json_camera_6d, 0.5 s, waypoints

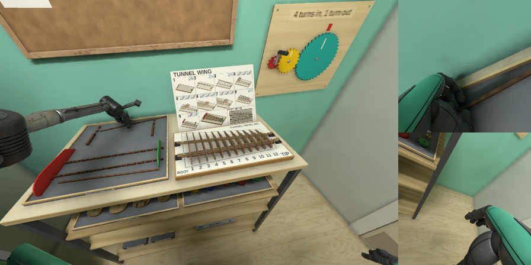R 502 414 362, 4 78 63, 26 -62 74, 96, tips 15 -12 123, 21 106 124, 4 106 125, -13 107 122, -28 104 102. L -397 -40 757, 0 73 68, 44 61 -66, 6, tips 18 -32 106, 18 -63 108, 7 -43 75, -10 -40 66, -22 -39 60. Base. Head 15 30. Camera 1281, -4 -78 -63
{"right": {"position": [0.502, 0.414, 0.362], "rotation": [-0.964, -0.133, 0.231, 0.263, -0.617, 0.742], "gripper": 0.096, "thumb": [0.015, -0.012, 0.123], "index": [0.021, 0.106, 0.124], "middle": [0.004, 0.106, 0.125], "ring": [-0.013, 0.107, 0.122], "little": [-0.028, 0.104, 0.102]}, "left": {"position": [-0.397, -0.040, 0.757], "rotation": [0.899, -0.299, 0.319, 0.437, 0.614, -0.657], "gripper": 0.006, "thumb": [0.018, -0.032, 0.106], "index": [0.018, -0.063, 0.108], "middle": [0.007, -0.043, 0.075], "ring": [-0.010, -0.040, 0.066], "little": [-0.022, -0.039, 0.060]}, "base": [0.000, 0.000, 0.000], "head": [0.270, 0.531]}

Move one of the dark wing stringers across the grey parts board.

{"right": {"position": [0.502, 0.414, 0.362], "rotation": [-0.964, -0.133, 0.231, 0.263, -0.616, 0.742], "gripper": 0.096, "thumb": [0.015, -0.012, 0.123], "index": [0.021, 0.106, 0.124], "middle": [0.004, 0.106, 0.125], "ring": [-0.013, 0.107, 0.122], "little": [-0.028, 0.104, 0.102]}, "left": {"position": [-0.397, -0.037, 0.759], "rotation": [0.899, -0.298, 0.319, 0.437, 0.614, -0.657], "gripper": 0.000, "thumb": [0.018, -0.036, 0.106], "index": [0.019, -0.054, 0.108], "middle": [0.006, -0.044, 0.074], "ring": [-0.010, -0.040, 0.067], "little": [-0.021, -0.039, 0.060]}, "base": [0.000, 0.000, 0.000], "head": [0.269, 0.531]}
